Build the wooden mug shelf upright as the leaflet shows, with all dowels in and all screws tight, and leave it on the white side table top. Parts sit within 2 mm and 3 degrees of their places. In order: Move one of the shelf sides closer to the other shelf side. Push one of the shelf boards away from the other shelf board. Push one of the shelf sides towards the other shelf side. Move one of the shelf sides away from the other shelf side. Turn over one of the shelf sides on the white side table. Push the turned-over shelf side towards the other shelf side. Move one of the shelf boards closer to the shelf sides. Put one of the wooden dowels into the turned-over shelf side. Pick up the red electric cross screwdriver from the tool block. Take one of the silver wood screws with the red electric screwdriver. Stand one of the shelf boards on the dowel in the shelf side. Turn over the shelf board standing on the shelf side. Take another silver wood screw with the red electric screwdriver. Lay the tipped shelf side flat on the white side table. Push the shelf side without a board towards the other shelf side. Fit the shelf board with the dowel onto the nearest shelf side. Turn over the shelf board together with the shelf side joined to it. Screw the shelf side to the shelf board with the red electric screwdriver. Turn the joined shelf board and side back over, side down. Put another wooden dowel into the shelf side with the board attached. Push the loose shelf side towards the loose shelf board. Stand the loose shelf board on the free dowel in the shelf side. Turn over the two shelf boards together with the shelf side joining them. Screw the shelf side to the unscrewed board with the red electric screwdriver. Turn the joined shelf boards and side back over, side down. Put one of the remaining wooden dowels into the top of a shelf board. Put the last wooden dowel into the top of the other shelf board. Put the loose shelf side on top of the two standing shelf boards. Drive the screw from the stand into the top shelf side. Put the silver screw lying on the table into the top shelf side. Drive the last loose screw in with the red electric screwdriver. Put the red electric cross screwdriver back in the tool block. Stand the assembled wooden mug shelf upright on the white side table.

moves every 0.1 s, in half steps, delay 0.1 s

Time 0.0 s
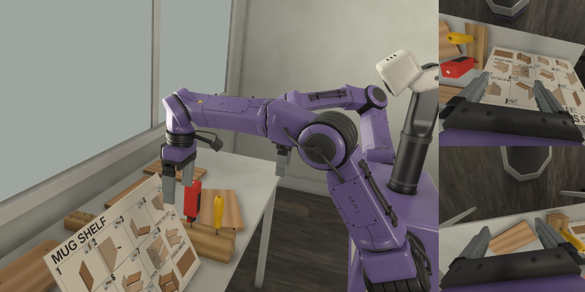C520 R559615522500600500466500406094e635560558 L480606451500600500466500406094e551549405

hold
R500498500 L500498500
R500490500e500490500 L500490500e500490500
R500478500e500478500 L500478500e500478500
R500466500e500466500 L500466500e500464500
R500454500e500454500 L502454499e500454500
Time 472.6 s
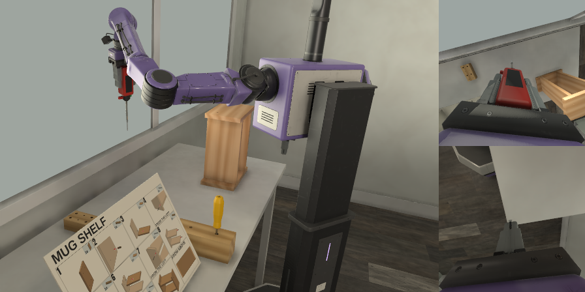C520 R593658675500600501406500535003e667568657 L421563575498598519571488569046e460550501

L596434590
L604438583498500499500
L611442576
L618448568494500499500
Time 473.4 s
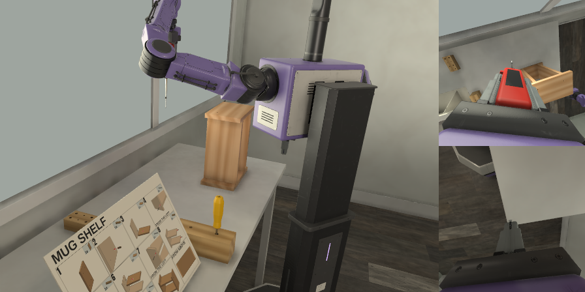C520 R593658675500600501406500535003e667568657 L454545600498599516571490570046e456531517

L640470534488500497500
L641470533488500497500
L641472533488500497500
L637476531488500497500
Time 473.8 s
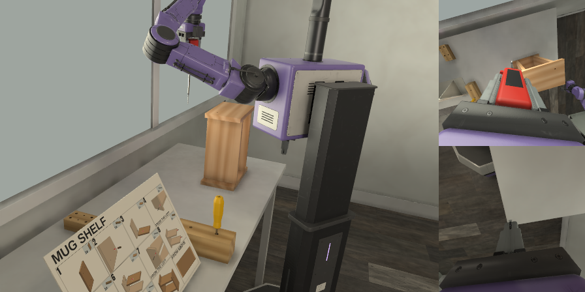C520 R593658675500600501406500535003e667568657 L476540606499600509571495570046e457522528

L626482529488500497500
L612492526490500497500
L581512519493500496500
L551530511
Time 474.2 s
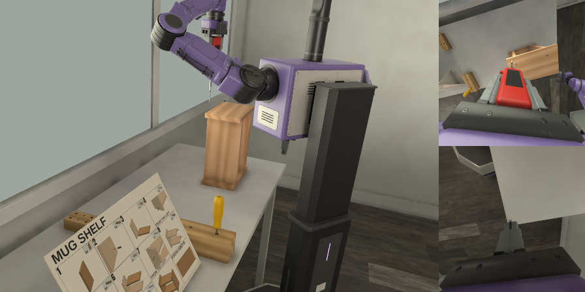C520 R593658675500600501406500535003e667568657 L497538611499600502571499571046e461514541

L525530505
hold
hold
L503500499500500500500
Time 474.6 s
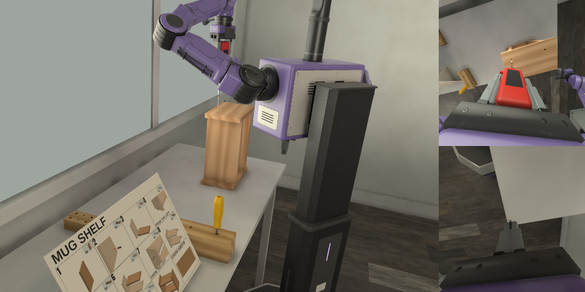C520 R593658675500600501406500535003e667568657 L504542612501600500571499571046e461515545

hold
hold
hold
hold
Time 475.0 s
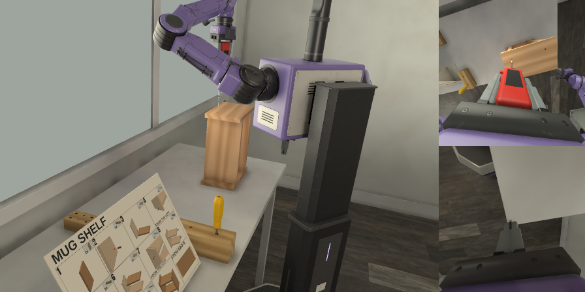C520 R593658675500600501406500535003e667568657 L504542612501600500571499571046e461515545

L498498499
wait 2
L500508500499500502500
L501516503e496512507
L501522503
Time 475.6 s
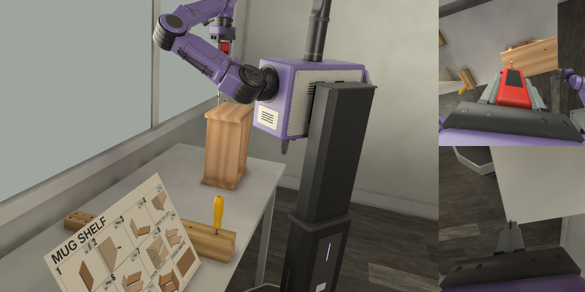C520 R593658675500600501406500535003e667568657 L504543612500600500571500571046e461515545

L502522501
L500518500
L501512498
L501508498
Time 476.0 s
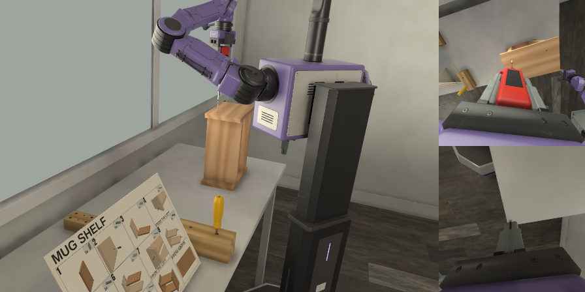C520 R593658675500600501406500535003e667568657 L504547613500600500571500570046e460517546

L501504498
L500502500
hold
hold
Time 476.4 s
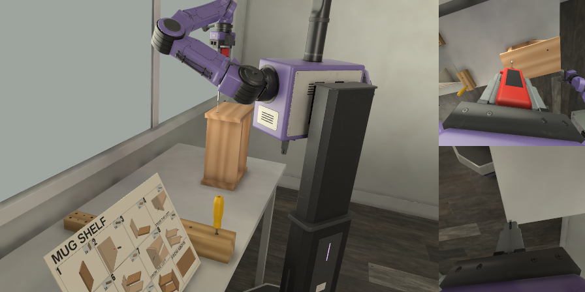C520 R593658675500600501406500535003e667568657 L504548613500600500571500571046e460518546

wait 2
L503500499
L503504499
L503506499
L500510500
L500512500
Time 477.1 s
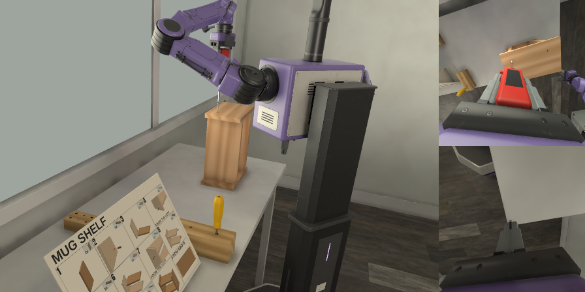C520 R593658675500600501406500535003e667568657 L504549613500600500571500571046e459518546

L500514500
L501514498
L501514498
L501514498
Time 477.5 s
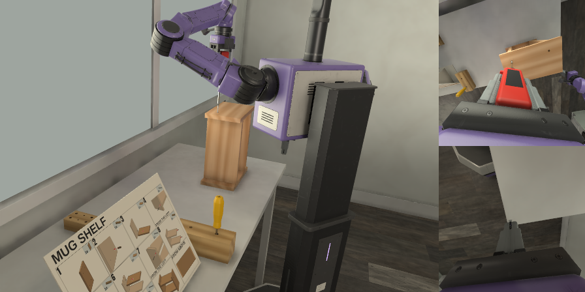C520 R593658675500600501406500535003e667568657 L504551613500600500571500571046e459520546

L500510500
L500508500
hold
hold
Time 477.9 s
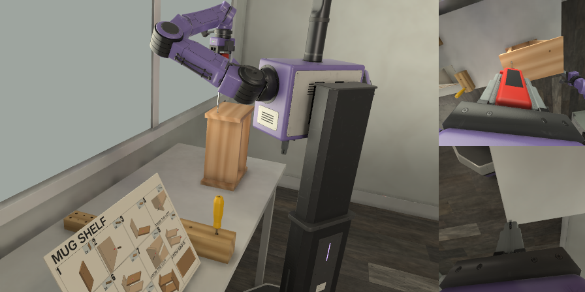C520 R593658675500600501406500535003e667568657 L504553613500600500571500570046e458521546

hold
L500506500
L498510499
L498516499
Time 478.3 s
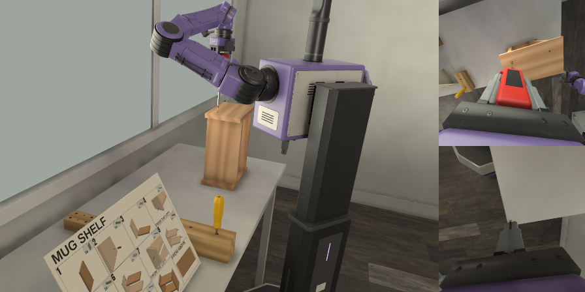C520 R593658675500600501406500535003e667568657 L504553613500600500571500571046e458521546

L498520499
L498522499
L497524501
hold
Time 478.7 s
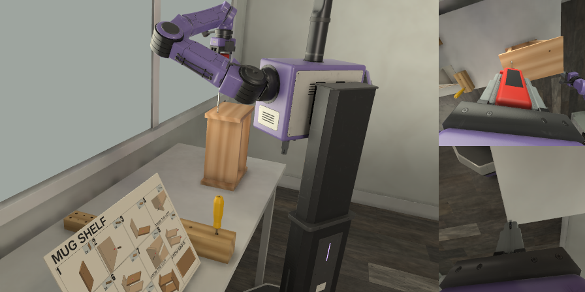C520 R593658675500600501406499535003e667568657 L504553612500600501571500571046e458521545

L496524502
L496526502
hold
hold
